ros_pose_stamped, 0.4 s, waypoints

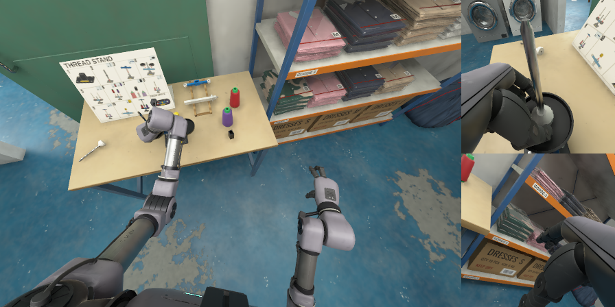R 408 -290 119, 42 -6 -90, 90 -4 43, 96, tips 15 -12 123, 26 105 124, 5 106 125, -11 40 66, -27 38 59. L 546 435 111, 43 15 -89, 49 -87 10, 15, tips 15 -26 124, 22 -67 125, 5 -44 73, -11 -40 65, -27 -38 59. Base. Head 9 67. Camera 218 9 739, 39 6 -92, 16 -99 0
right_pose: {position: {x: 0.4079, y: -0.2900, z: 0.1186}, orientation: {x: 0.710, y: 0.670, z: 0.136, w: 0.171}}
right_gripper: {position: 0.0960}
right_thumb: {thumb_x: 0.0147, thumb_y: -0.0119, thumb_z: 0.1228}
right_index: {index_x: 0.0259, index_y: 0.1054, index_z: 0.1244}
right_middle: {middle_x: 0.0050, middle_y: 0.1061, middle_z: 0.1253}
right_ring: {ring_x: -0.0113, ring_y: 0.0401, ring_z: 0.0658}
right_little: {little_x: -0.0270, little_y: 0.0375, little_z: 0.0592}
left_pose: {position: {x: 0.5463, y: 0.4347, z: 0.1107}, orientation: {x: -0.937, y: -0.259, z: -0.235, w: 0.014}}
left_gripper: {position: 0.0151}
left_thumb: {thumb_x: 0.0154, thumb_y: -0.0255, thumb_z: 0.1238}
left_index: {index_x: 0.0223, index_y: -0.0674, index_z: 0.1252}
left_middle: {middle_x: 0.0050, middle_y: -0.0438, middle_z: 0.0733}
left_ring: {ring_x: -0.0113, ring_y: -0.0397, ring_z: 0.0654}
left_little: {little_x: -0.0271, little_y: -0.0377, little_z: 0.0588}
base: {forward: 0.0000, left: 0.0000, turn_left: 0.000}
head: {pan: 0.160, tilt: 1.163}

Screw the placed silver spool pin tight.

right_pose: {position: {x: 0.4076, y: -0.2899, z: 0.1186}, orientation: {x: 0.710, y: 0.669, z: 0.136, w: 0.171}}
right_thumb: {thumb_x: 0.0148, thumb_y: -0.0122, thumb_z: 0.1236}
right_index: {index_x: 0.0255, index_y: 0.1056, index_z: 0.1247}
right_middle: {middle_x: 0.0050, middle_y: 0.1062, middle_z: 0.1253}
right_ring: {ring_x: -0.0115, ring_y: 0.0401, ring_z: 0.0653}
right_little: {little_x: -0.0271, little_y: 0.0375, little_z: 0.0591}
left_pose: {position: {x: 0.5450, y: 0.4393, z: 0.1098}, orientation: {x: -0.965, y: 0.098, z: -0.233, w: -0.072}}
left_gripper: {position: 0.0001}
left_thumb: {thumb_x: 0.0177, thumb_y: -0.0505, thumb_z: 0.1154}
left_index: {index_x: 0.0201, index_y: -0.0408, index_z: 0.1152}
left_middle: {middle_x: 0.0050, middle_y: -0.0439, middle_z: 0.0681}
left_ring: {ring_x: -0.0113, ring_y: -0.0398, ring_z: 0.0602}
left_little: {little_x: -0.0270, little_y: -0.0375, little_z: 0.0558}
